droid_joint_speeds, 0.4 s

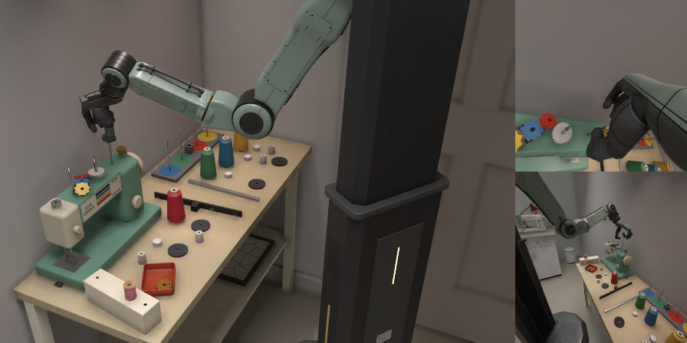R joints -51 23 89 -23 -82 37, 525 451 317, 0 0 -100, 98 20 0, 28, tips 22 23 129, 22 89 131, 8 52 90, -14 48 80. Torso joints 841. Base. Camera -918 764 1102, 74 -41 -54, -48 -88 0

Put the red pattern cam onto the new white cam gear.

[0.14, 0.20, -0.24, 0.75, -0.21, -0.31, 0.75, 0.000, 0.000, 0.000, 0.000, 0.000, 0.000, 0.000, 0.000, 0.000, 0.000, 0.000, 0.000, 0.000, 0.000, 0.000, 0.000]
